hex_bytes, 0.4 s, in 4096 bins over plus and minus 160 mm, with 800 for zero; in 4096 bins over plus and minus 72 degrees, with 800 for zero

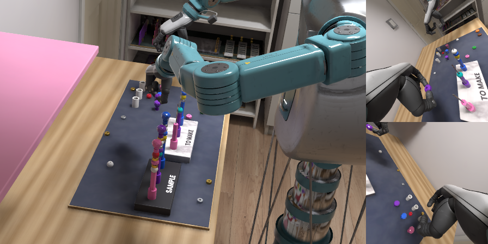R 36 767 1802, 0 100 0, -98 0 -22, 14, tips 17 26 107, 17 67 107, 6 43 74. L 5 769 1479, -2 100 3, 53 4 -85, 6, tips 18 -31 107, 18 -59 108, 6 -45 64. Base. Camera 939, 5 49 87, 99 -10 0

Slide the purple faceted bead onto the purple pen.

800800800800800800D86800800800800800800800800800B8A7827938068067ECFFF800800800800800800800800800800800800
